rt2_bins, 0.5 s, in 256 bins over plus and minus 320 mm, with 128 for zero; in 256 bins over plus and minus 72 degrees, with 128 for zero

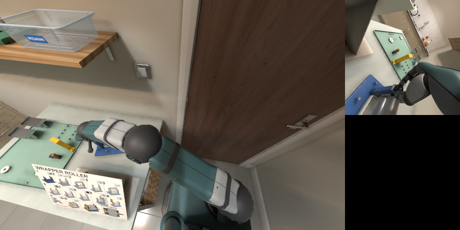R 204 727 159, 30 6 -95, -19 98 0, 6, tips 15 33 124, 16 65 125, 6 44 67. Base. Camera 12 189 803, 59 13 -80, 21 -98 0

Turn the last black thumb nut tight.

0 129 128 128 123 163 80 255 128 127 129 128 129 130 128 128 127 128 128 128
